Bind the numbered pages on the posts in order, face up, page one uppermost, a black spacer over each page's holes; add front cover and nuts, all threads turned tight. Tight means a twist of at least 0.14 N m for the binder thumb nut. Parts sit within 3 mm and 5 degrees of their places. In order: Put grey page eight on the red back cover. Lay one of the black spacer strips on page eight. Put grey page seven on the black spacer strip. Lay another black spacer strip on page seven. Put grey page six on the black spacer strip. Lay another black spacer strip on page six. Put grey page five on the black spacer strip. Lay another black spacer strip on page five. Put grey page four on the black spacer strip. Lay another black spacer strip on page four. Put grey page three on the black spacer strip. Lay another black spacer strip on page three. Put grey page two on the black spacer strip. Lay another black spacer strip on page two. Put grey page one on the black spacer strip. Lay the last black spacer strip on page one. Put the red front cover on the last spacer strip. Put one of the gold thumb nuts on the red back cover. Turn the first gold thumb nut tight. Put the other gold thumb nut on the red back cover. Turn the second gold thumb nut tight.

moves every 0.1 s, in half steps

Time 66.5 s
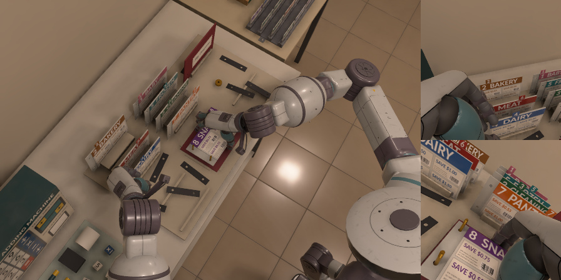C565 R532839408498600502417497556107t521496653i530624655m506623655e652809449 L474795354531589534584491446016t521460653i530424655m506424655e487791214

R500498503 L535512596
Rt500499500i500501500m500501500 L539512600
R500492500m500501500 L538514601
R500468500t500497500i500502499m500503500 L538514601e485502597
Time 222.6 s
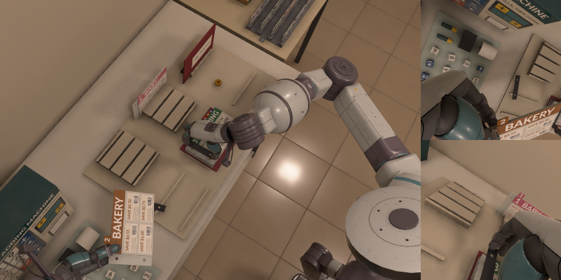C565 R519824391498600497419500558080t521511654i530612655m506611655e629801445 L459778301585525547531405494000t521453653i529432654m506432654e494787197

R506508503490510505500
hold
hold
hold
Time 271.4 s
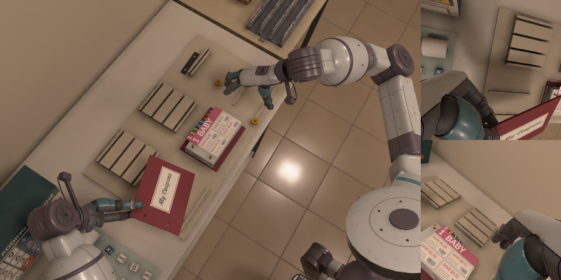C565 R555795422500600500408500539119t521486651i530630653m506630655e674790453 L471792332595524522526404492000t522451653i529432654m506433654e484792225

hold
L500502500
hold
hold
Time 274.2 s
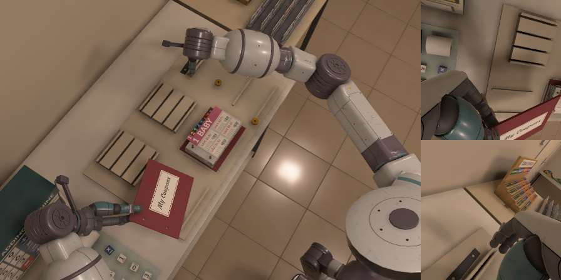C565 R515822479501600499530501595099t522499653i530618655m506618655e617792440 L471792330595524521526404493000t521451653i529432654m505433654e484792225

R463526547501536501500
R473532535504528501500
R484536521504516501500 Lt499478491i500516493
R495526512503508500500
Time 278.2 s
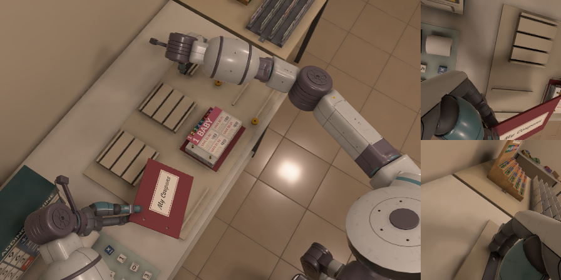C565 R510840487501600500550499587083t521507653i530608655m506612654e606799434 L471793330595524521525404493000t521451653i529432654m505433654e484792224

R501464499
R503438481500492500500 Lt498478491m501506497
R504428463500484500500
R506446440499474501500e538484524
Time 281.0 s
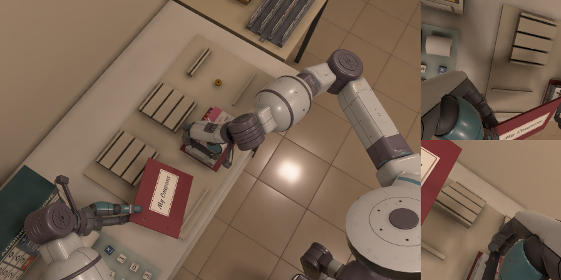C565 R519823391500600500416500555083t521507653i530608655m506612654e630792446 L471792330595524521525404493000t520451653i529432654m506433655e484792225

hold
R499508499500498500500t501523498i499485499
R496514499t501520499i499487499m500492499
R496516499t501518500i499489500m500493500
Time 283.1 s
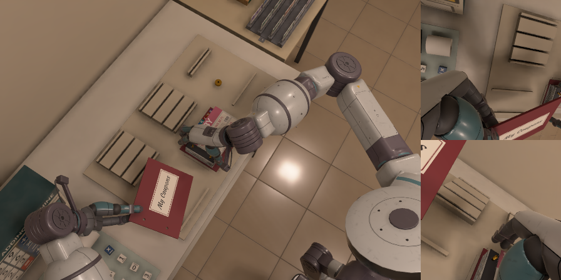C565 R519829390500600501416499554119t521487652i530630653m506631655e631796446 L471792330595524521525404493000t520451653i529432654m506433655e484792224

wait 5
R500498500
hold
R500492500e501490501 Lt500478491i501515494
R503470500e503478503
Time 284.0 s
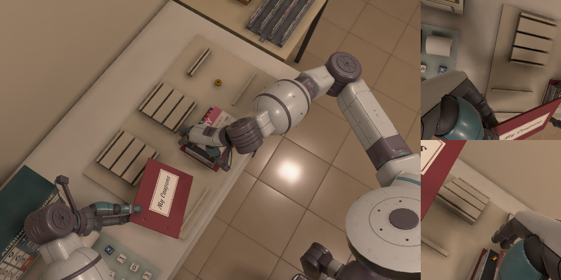C565 R519829390500600501416499554119t521487652i530630654m506631655e631795446 L471792330595524521525404493000t520451653i529432654m506433655e484792224

R504442501502498504500e507470504 L503500503501500499500
R512420508505490513500e526468510 L517500520503500497500
R522408517508482521500e556470518 L532502542506500497500
R530402524510478525500e570476521 L547502567506502497500
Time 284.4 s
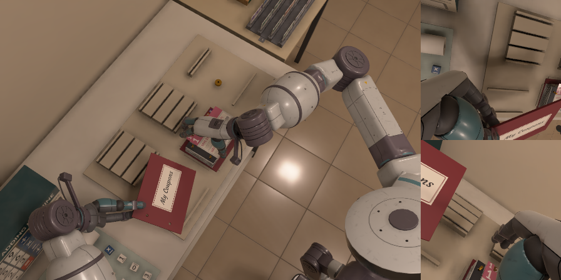C565 R520813392491600504413490548119t521487652i530630654m506631655e636789448 L474793335595522522524403491000t521451653i531432654m506432655e484793226

R531402525511476526500e577478519 L558500582508502497500
R530408524510476525500e577484516 L561504585510502495500
R527410521510478525500e579484514 L559504583510500495500
R522428517508482521500 L559506581510500495500
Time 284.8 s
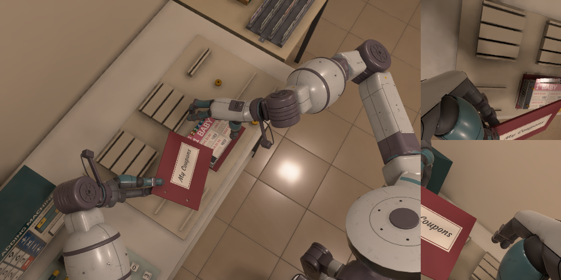C565 R526792397471595509410470531119t521487652i530630654m506631655e653784451 L487793352596518521522404485000t521451653i531432654m506432655e482795235

R516448512505486515500 L556504578508500497500
R509474508 L546502566507500495500
R502494504500498503500 L532502548506500497500e498504526
L515502522
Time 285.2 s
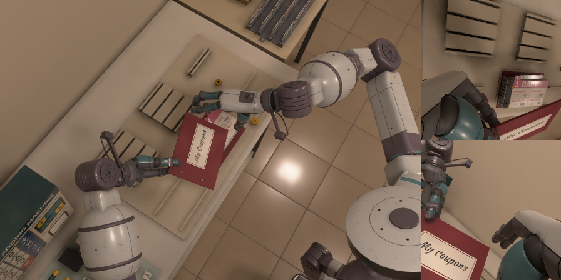C565 R528785399464593510410463524119t521487652i530630654m506631655e659784452 L496794365597515521519404481000t521451653i531432654m506432655e481798244

hold
hold
L500498500
R500500500
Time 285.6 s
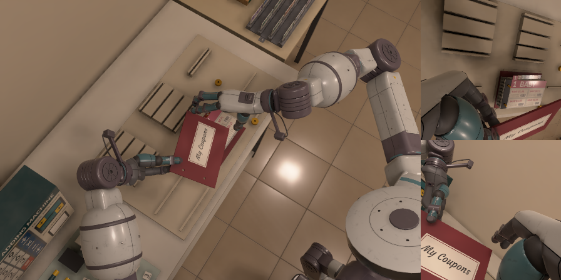C565 R528785399464593510410463524119t521487652i530630654m506631655e659784452 L498794367597515521519404480000t521451653i531432654m506432655e481797244

hold
hold
hold
hold
L500500500
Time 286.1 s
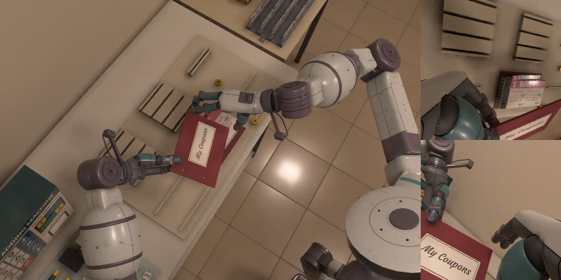C565 R528785399464593510410463524119t521487652i530630654m506631655e659784452 L498794367597515521519404480000t521451653i531432654m506432655e481797244

hold
Rt500498500i500502500
Rt501491497i500510495m500505497 Lt501478491i499514495
Rt498483491i500519489m500515490
Rt501476484i500524483m500524482
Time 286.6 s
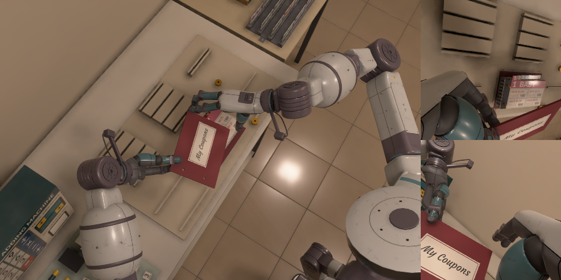C565 R528785399464593510410463524119t521477648i530639650m505637651e659784452 L498794367596515521519404480000t521451653i531432654m506432655e481797244

Rt501479483i500519484m500523481
Rt500487488i500513487m500514488
Rt496495494m500507494
Rt500498497i500503496
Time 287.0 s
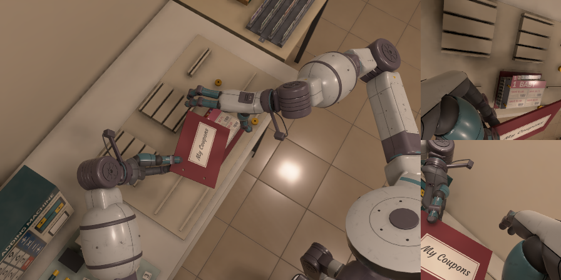C565 R528785399464593510410463524119t520456631i530659632m505659633e659784452 L498794367596515521519404480000t521452653i531433655m506432655e481797244

hold
R497502489501500501500t502503502i500494505m500495504
R490506467t501505504i500495505m500494505
R479514443503498503500t500505504i500495505m500495505
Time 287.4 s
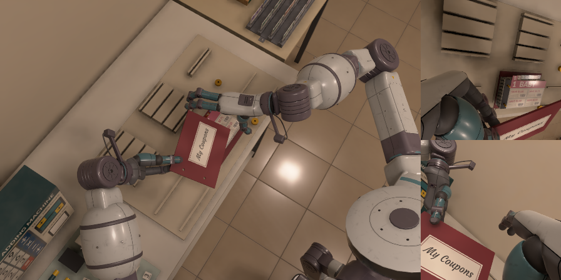C565 R527786396464593510411462524119t521458632i530655635m505656635e656784452 L498794367596515521520404480000t521452653i531433655m506432655e481797244

R469520424506498503500t500504504i500496503m500496504e433496491
R467534427506498503500t500503504i500499501m501500500
R465552444506498503500t500504502i500497502m500498500
R467560470t500500501i500499501m500499501
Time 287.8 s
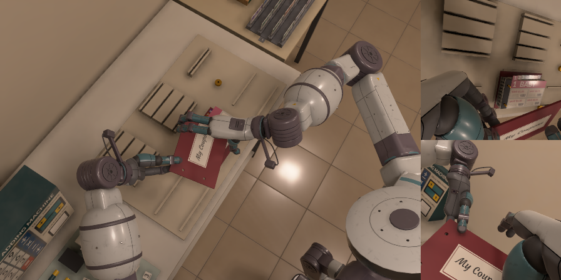C565 R520793382462591513411460521119t521463637i530653637m506654637e642786449 L498794367597515521519404480000t521452653i531433655m506432655e481797244

R475552491t500502501m500499501
R486536501t500505503i500497501m500498501
Rt500500501i500499500m501500500
R500502500t500497500i500501500m500500501
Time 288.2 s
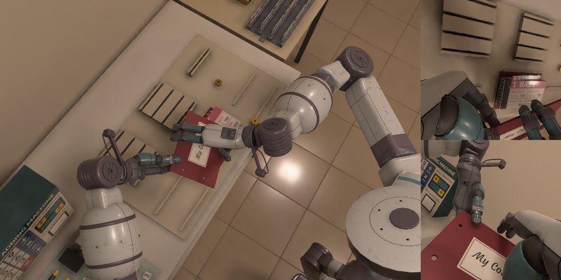C565 R516801381461591513411459521119t521466639i530650639m506652639e639791449 L498794367597515521519404480000t521452653i531433655m506432655e481797244

Rt500497499
hold
R499502501500502503500t500503502i500497502m500497502
R499502499499502504500t500508504i500494505m500493505
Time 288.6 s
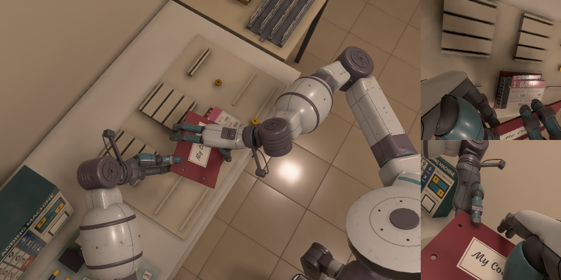C565 R516801381461591513411459521119t522463638i530652638m506652639e639792449 L498794367596515521519404480000t521452653i531433654m506432655e481797244

R499502499499502504500t500511506i500491507m500491507
R500500500t500506505i500490508m500490508
Rt500495497i500498501m500501499
Rt500496498m500503497
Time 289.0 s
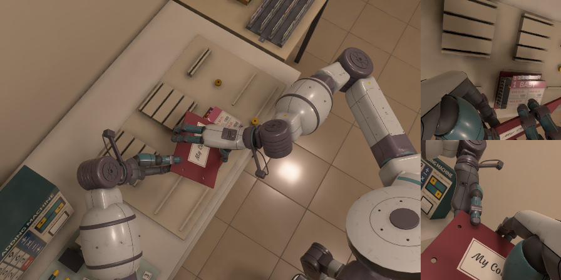C565 R516801381459590513413457522119t522469643i529643646m506643647e639793449 L498794367596515522520404480000t521452653i531433654m506432655e481797244

Rt500500499i500500499m500503497
Rt500506502i500496501m500497501
Rt500506503i500495502
Rt500506503i500495503m500496503
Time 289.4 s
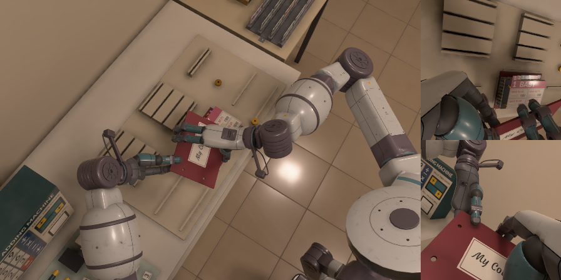C565 R516801381459590513413457522119t522471642i530642645m506643645e639793449 L498794367596515522519404480000t521452653i531433654m506432654e481797244

Rt500506503i500494503m500497502
Rt500508503i500493503m500496502 Lt500488496i499507497m500503499
Rt500508503i500492504m500496502 L499500499t499500500i500501500m500500501
Ri500492504 L497500500t500501500i500499500m500499500
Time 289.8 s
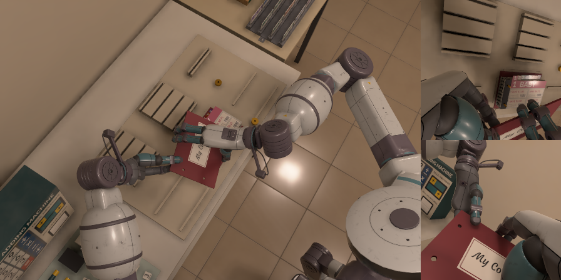C565 R516801381459590513413457522119t522474644i530642646m506640648e639793449 L497794367596515522519404480001t521453653i531432655m506432655e481797244

Ri500491504 L497500500
L484496497t500500499i500499499m500499499
L457492488502500504500i500499500m500498500
L444490482504502514500t500504500i500495500m500494500
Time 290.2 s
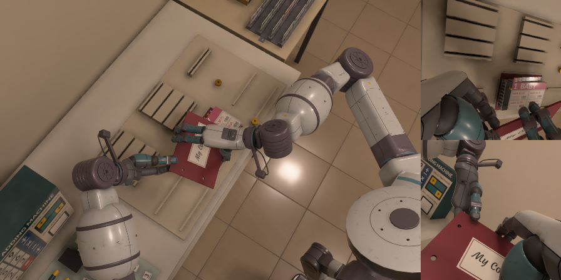C565 R516802381459590513413457522119t522475645i530642646m506640648e639793449 L493793366596516521520404479004t521454653i531430654m506430655e481797244

L451490480508504526500t500507500i500493500m500493500
R505506510498504496500e507490504 L465492479512506535500t500506500i499495500
R514520526495508490500 L476492479513506536500t500503500m500498500
R521532546491514483500 L482492481512504538500
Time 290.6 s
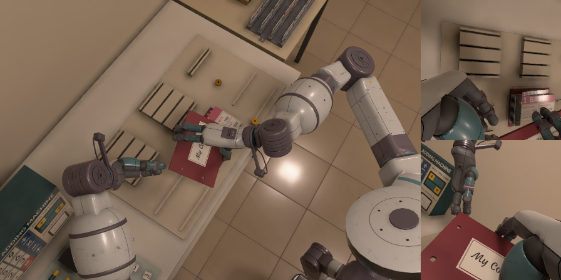C565 R517804383462592513412460525119t522475645i530642646m506640648e641792449 L484792361591535520540413471016t521460653i530424655m506424655e481793241

R526546561488518478500 L485494484512504538500
R529552569487522475500 L488494484512506538500e505486462
R532554572487522472500 L486496482513506536500e505484462
R532552569487522472500 L488494481513504536500
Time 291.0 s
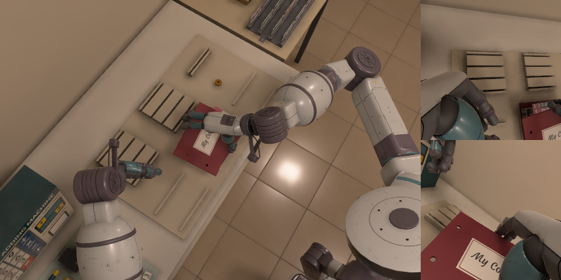C565 R524815397481598508411479542119t522475645i530642646m506640648e647794450 L481792358579557521560430462017t521461653i530424655m506424655e482790234

R532552569487522472500e527500506 L488496481513504536500
R526550558490518478500 L489496482513504536500
R516544539494512486500 L489496482513506536500
R509534519497506492500t499504501i499490504m500496501 L488496481512506538500
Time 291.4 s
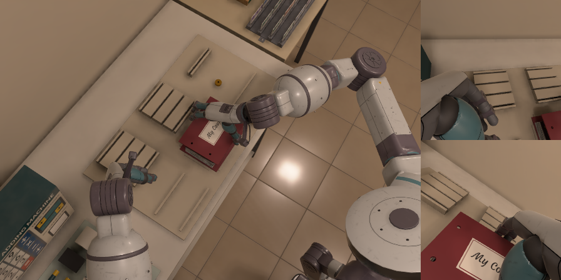C565 R530826409497600501416497554119t522475645i530642646m506640648e652796451 L477792354562574525575453453017t521461653i530424655m506424655e484789225

L488496481512504538500
L489498479513504536500
L491500481513504533500
L491506483511504529500
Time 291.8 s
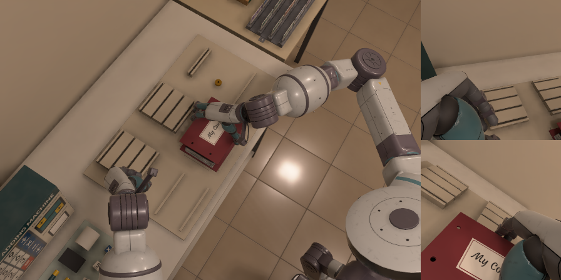C565 R531828410499600501416498554119t522475645i530642647m506640648e652796451 L474792350541586531583479448017t521461653i530424655m506424655e487790215

L494516489508504524500
L495518493504502514500
L499510499502500504500
L500502500
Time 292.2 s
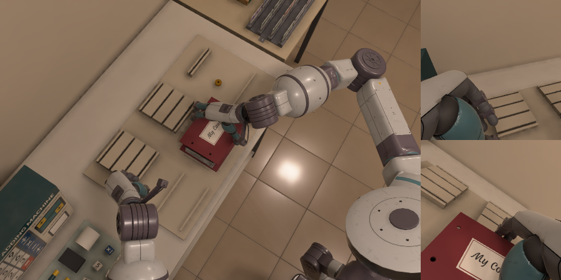C565 R531828410499600501416498554119t522475645i530642647m506640648e652796451 L472795349531589533583491446017t521461653i530424655m506424655e489791210

R500500500
hold
R501504501500500503500
R504510501499500504500
R506516500497500506500
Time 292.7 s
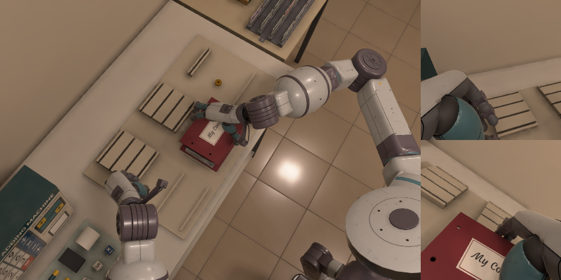C565 R531829410497600501416497554119t522475645i530642647m506640648e654797451 L472795349532589534584491446017t521461653i530424655m506424655e489791210

R503514500
R500512500
R499512501
R500514500
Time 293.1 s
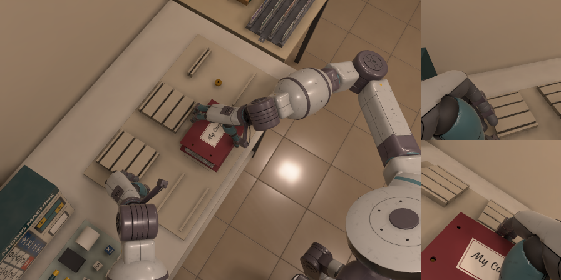C565 R531832410495600500416496554119t522475645i530642647m506640648e655800451 L472795349532589534584491446017t521461653i530424655m506424655e489791210

R501514501
R501514501
R500514500499500501500t498502501m501495502
R500510500e507500501
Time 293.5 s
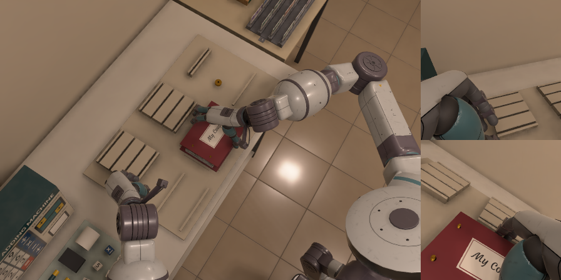C565 R531835410495600500416496554119t522475645i530642647m506640648e656801451 L472795349532589534584491446017t521461653i530424655m506424655e489791210

R500504500
L500500500
hold
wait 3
Rt501502501i500495502m500498500
